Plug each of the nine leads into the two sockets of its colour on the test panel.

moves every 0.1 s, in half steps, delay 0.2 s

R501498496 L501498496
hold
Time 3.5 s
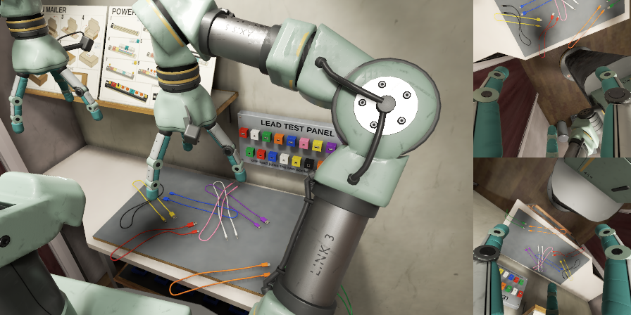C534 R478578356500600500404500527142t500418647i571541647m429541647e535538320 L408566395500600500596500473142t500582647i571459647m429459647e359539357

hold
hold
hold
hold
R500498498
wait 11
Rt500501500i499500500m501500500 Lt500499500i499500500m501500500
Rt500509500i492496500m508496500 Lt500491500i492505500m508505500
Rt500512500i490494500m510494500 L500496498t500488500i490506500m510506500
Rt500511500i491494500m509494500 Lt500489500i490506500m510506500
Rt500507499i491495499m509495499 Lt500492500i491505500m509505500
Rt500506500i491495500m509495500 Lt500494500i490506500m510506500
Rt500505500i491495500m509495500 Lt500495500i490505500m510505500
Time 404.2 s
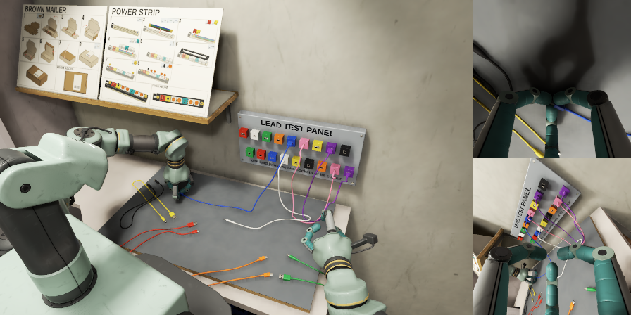C534 R549653394504512599499599488019t500482633i515508633m485509633e574633272 L436695479490599507589505546005t500511632i508495633m490493632e386612437

hold
Lt500497499
Li497502498
hold
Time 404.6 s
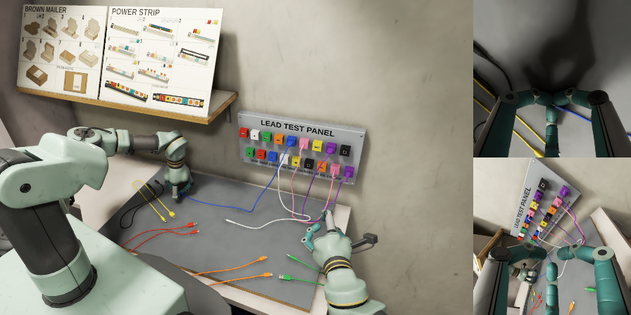C534 R549653394504512599499599488019t500482633i515508633m485509633e574633272 L436695479490599507589506546004t500510632i507496632m491494631e386613437

hold
L494498499t500496498i495503497m506504497
L494494499t500495497i494503496m507504496
L493486494
L491474486i494503496
L488462464500504500500t500497498i497502498m504503497
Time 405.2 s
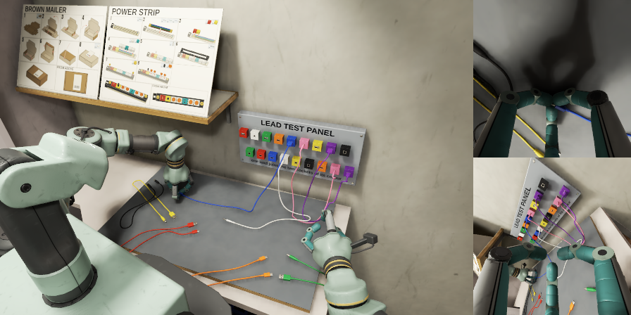C534 R549653394504513599499599487019t500482633i515508633m485509633e574633272 L435695479490599507589506546002t500510632i507496631m491494631e386613437

L483456441500508500500
L478456411498514500500e443466489
L474456389499520498500m503504497e436466485
L478458380497526497500
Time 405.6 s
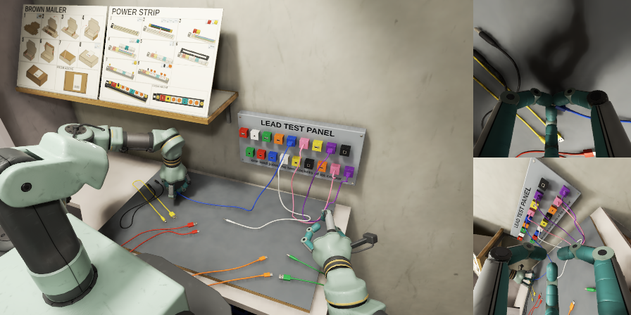C534 R548653394504513599499599487019t500482633i515508633m485509633e574633272 L434691475490599507589506545002t500510632i506496631m492494631e382609437

L489462378497532497500
L517464389497534497500t500496497i496503497m504504496
R498496500 L549468405497534497500t500495497i495503497m505505496
R487498501 L580470420497534497500t500497498i497502498m503504497
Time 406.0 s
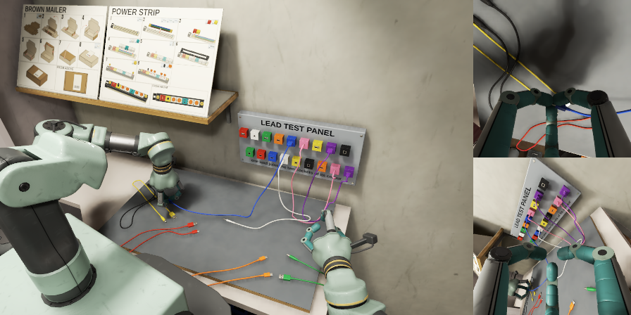C534 R548653394504512599499599488019t500482633i515508633m485509633e574633272 L431684455493599508595505530002t500510632i506496631m492494631e371604434

R472502506502496500500 L600472431496532499500
R446506512502492500500 L611472437496532499500
R420508516502490500500 L614474440496532499500i498502499
R399510522502488500500 L614474440497532497500
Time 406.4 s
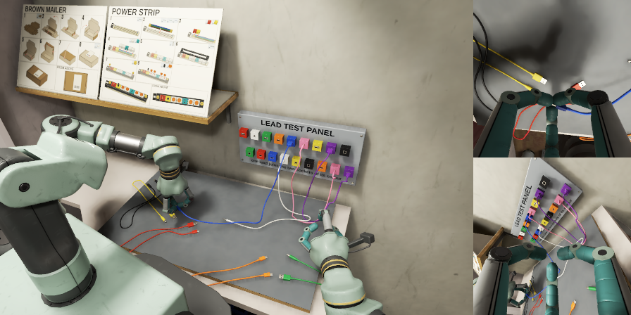C534 R546653395503512599499599488019t500482633i515508633m485509633e574634273 L443679442495600507599504512002t500510632i506497631m492495631e377601435

R387512525502486500500e493536576 L614474440497532497500
R383512528502484499500e487542581 L614474440497532497500
R381512528502484499500e485542585 L614474442497532497500
R381512528502484500500 L611474446497532497500
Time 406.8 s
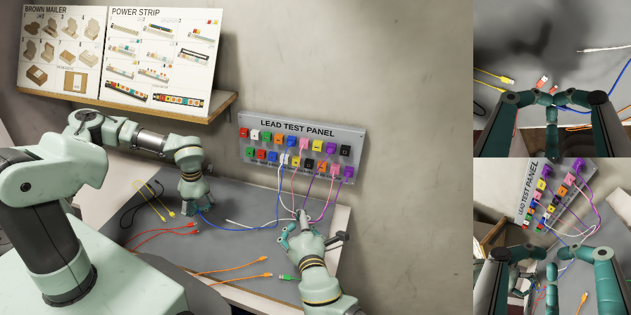C534 R531655398497511599500599489019t500482633i515508633m485509633e573639281 L462675433497600506600503495002t500510632i506497632m491495631e394599437

R379514525502484500500 L605474454497530497500
R381514528502484500500 L580478482496526499500
R381514528502484500500 L555484513498518500500
R385514527502484500500 L525490534498512500500
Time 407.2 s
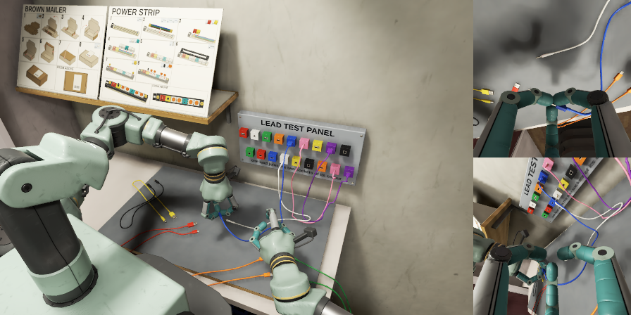C534 R512657403488510599501599490019t500482633i515508633m485509633e570646295 L480672425499600505597502477002t500510632i506497632m491495631e411597436

R391512526502486499500 L505494542
R411508521502488499500 L496496534
R433504513 L494496519500500498500
R461502507500494500500
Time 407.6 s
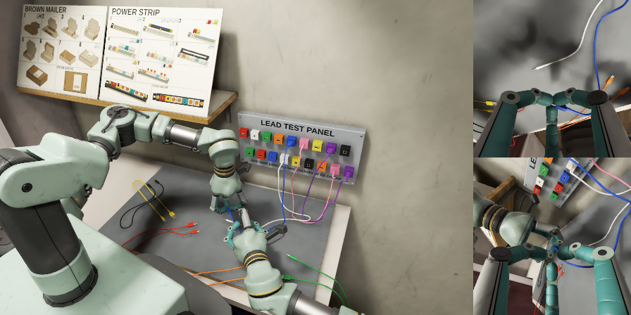C534 R494660408480509598502600491019t500482633i515508633m485509633e563654308 L485670430499600503596502471002t500510632i506497632m492495631e417596434

R481500502
hold
L500498498
hold
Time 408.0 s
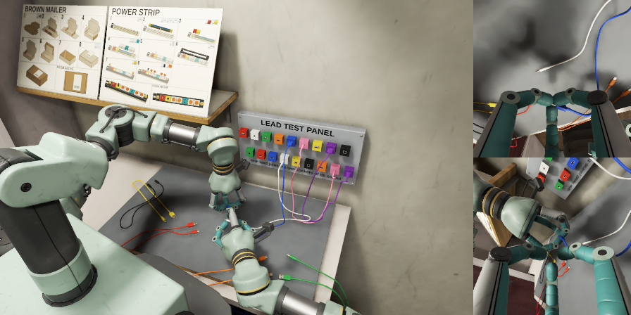C534 R487661409477509597502600492019t500482633i515508633m485509633e560657314 L484670432499600504596502471002t500510632i506497632m492495631e416596435

hold
hold
hold
R498498500
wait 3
R501500504500500508500t500499500i501501500m499501500 Lt500496497i498502498m502504498
R504502511500498516500
R505506522500496529500
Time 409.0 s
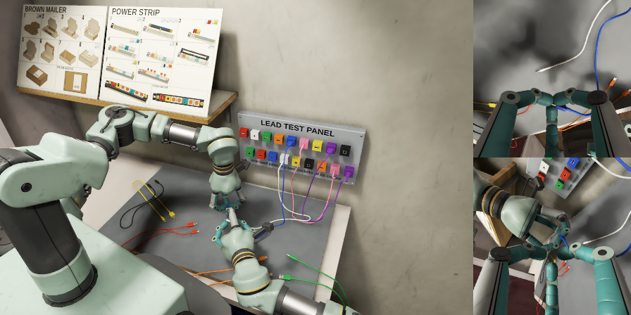C534 R487661409477509597502600491019t500482633i515508633m485509633e560657314 L484670432500600504596502471002t500510632i506497632m492495631e416596435

R508508528500496537500
R510510535500496543500
R510510537500494545500
R508514537501494541500
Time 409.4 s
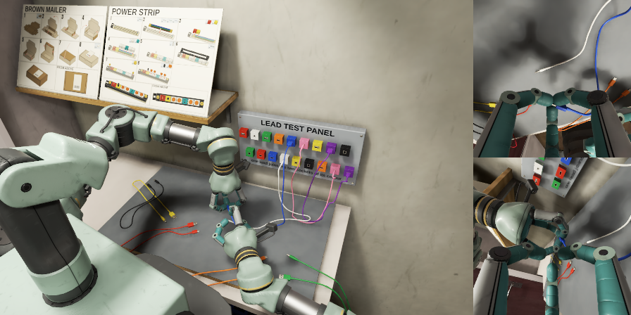C534 R488662413474505596487599491021t500481633i516509633m484510633e559659313 L484670432500600504596502471002t500510631i506497631m491495631e416596435

R502514535500496535500
R494518536501498523500
R486520536
R480520532
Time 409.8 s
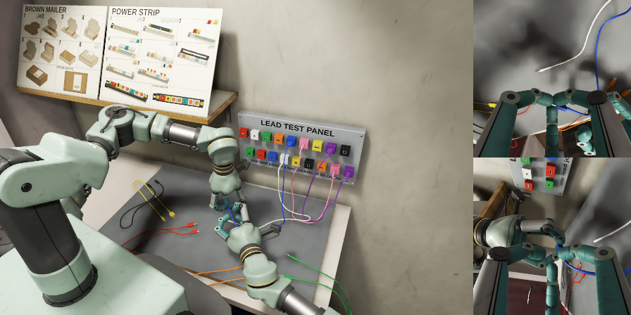C534 R489664419471499596465593490021t500481633i516509633m484510633e555666311 L484670432499600504596502471002t500510631i506497631m491495631e416596435

R483516529500500502500
R487510522
R490506516
R494502509
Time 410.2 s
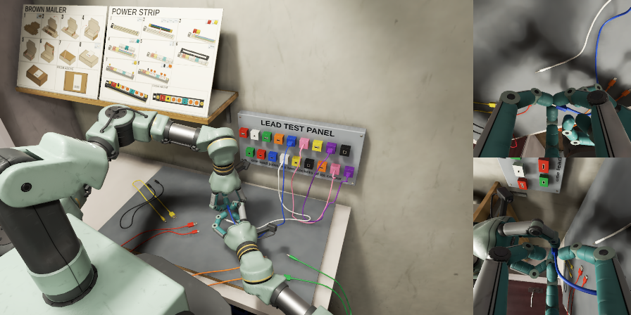C534 R487668424471498596462592490021t500481633i516509633m484510633e550670314 L484670432500600504596502471002t500510631i506497631m491495631e416596435

Li499501499m503504497
hold
Rt500504500i496498500m504497500
Rt500505500
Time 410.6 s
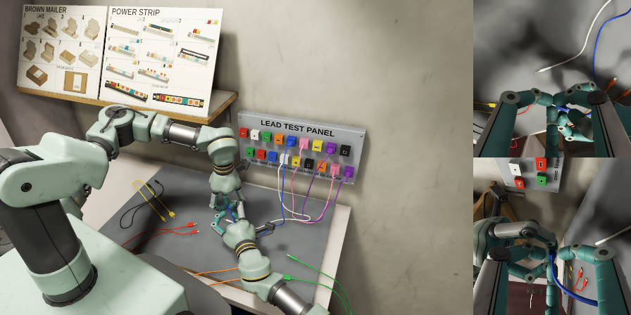C534 R486669426471498596462592490021t500481633i516509633m484510633e548671316 L484670432500600504596502471002t500510631i506497631m491495631e416596435

Rt500505500i495497500m505497500
Rt500504500i495497500m505497500
Rt500504500i495497500m505497500
Rt500504500i495497500m505497500
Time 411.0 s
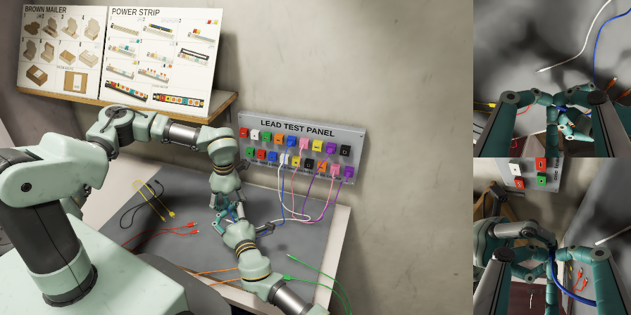C534 R486669426471498596462592490013t500486633i513507633m488507633e548671316 L484670432500600504596502471002t500510631i506497631m491495631e416596435

Rt500502500i499500500m505497500
Rt500503498i495497497m504498497
Rt500508494i488493491m510494491
Rt500510493i486492489m512493489
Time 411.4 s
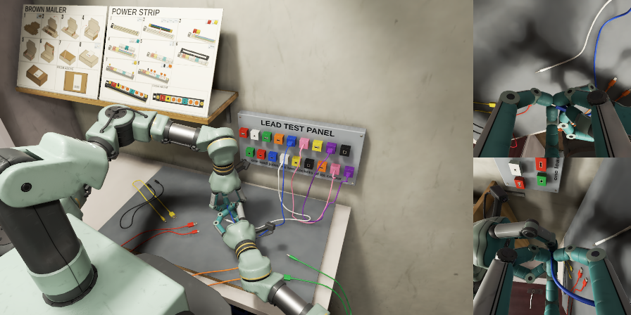C534 R486669426471498596462592490005t500489634i510506634m492504634e548671316 L484670432499600504596502471002t500510631i507497631m491495631e416596435

hold
hold
Lt500498499i499501500m502502499
Lt500500501i499500500m501500500
Lt500502500i501499500m499499500
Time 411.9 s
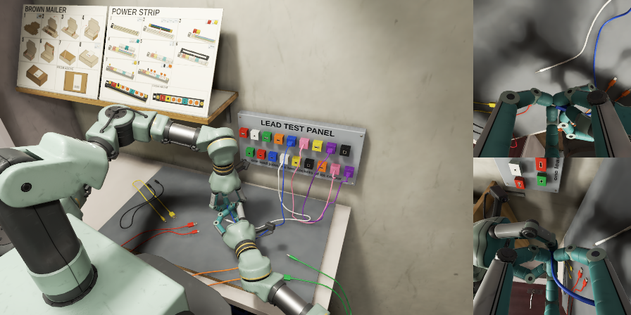C534 R486669426471498596462592490005t500489633i510506634m493504633e548671316 L484670432500600504596501471002t500510631i507497631m491495631e416596435

Lt500503500i503499500m497499500
Lt500504499i504498499m496499499
Lt500505500i507496500m494498500
Lt500504501i506496501m494498501
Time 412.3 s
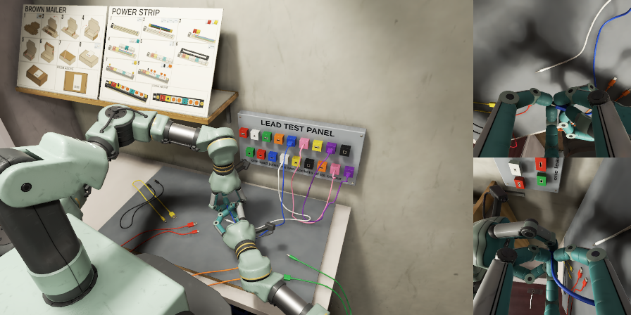C534 R486669426471498596462592490005t500489634i510506634m493504633e548671316 L484670432500600504596501471006t500512632i508496632m490493632e416596435

Lt500503501i505497501m496498501
Lm499499501
Lm501500500
L498494500
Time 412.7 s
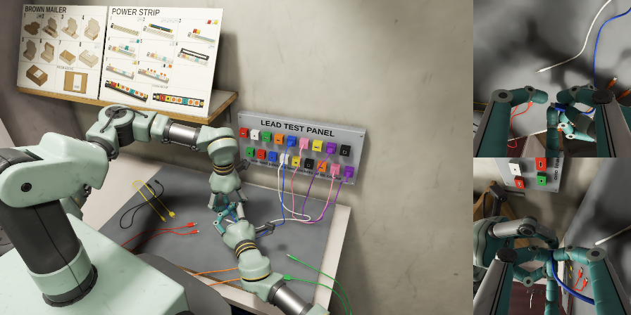C534 R486669426471498596462592490005t500489634i510505634m493504633e548671316 L484670432500600504596501471018t500517632i514492632m484491632e416596435

L497490503
L491482512
L481474520
R500496498501502494500 L461470526
R504494501503508486500e504488511 L434470530
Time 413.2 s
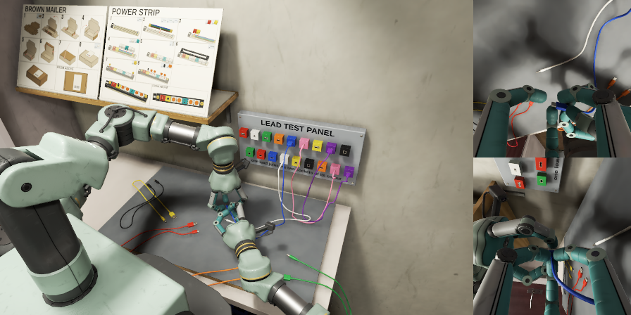C534 R486669426471498596462592490005t500489634i510505634m493504633e548671316 L484670432500600504596501471020t500517632i515491632m484491632e416596435

R511488505507516469500 L407474522498500500500
R520480511512528447500 L390478507496500499500
R529474515513538425500 L391482491494500501500
R537470519511548406500 L408488479494500501500
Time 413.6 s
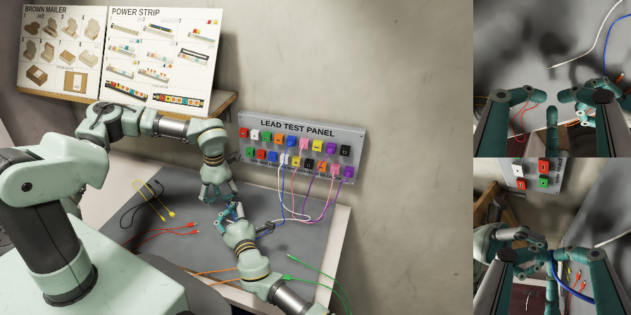C534 R487668427474498597468594493005t500489634i510505634m493504633e548669317 L476665437500600504596501471020t500517632i515491632m484491632e407593436

R544466523508554395500 L436492477
R546464523501558389500 L465496482
R548464523493560388500t500511492i485492488m512493489
R548464523485560388500
